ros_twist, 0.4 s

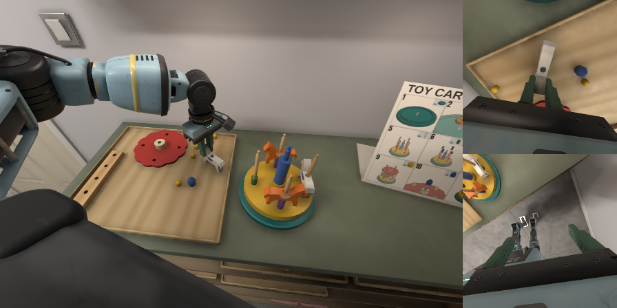R 300 -246 364, 0 0 -100, 0 -100 0, 110. L 538 271 68, -1 1 -100, -95 32 1, 20. Base. Head 23 46. Camera 176 32 490, 64 27 -72, 39 -92 0

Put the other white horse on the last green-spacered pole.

right_twist: {linear: {x: 0.000, y: 0.000, z: 0.000}, angular: {x: 0.00, y: 0.00, z: 0.00}}
right_gripper: {position: 0.110}
left_twist: {linear: {x: -0.023, y: -0.053, z: 0.103}, angular: {x: 0.00, y: 0.00, z: 0.65}}
left_gripper: {position: 0.009}
cmd_vel: {linear: {x: 0.000, y: 0.000}, angular: {z: 0.000}}
head: {pan: 0.00, tilt: 0.00}
